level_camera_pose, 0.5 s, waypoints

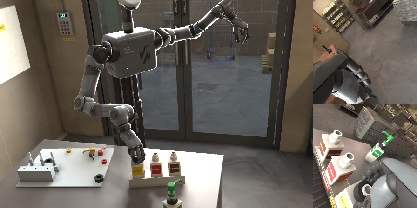R -155 881 1267, -1 100 1, 55 1 -83, 49, tips 17 14 124, 26 79 125, 6 80 125, -13 40 66. L 464 527 1893, 0 100 0, -87 0 49, 5, tips 17 -36 124, 24 -57 125, 6 -57 125, -13 -40 67. Base. Camera 1906, -3 43 90, 100 7 0
R461720567499600501555501417049t500500500i500500500m500500500r500500500 L616632723500600500413500549005t500500500i500500500m500500500r500500500 B500500500

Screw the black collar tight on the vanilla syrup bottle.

R461720567499600501600500504049i500501500 L616632723500600501413500549005
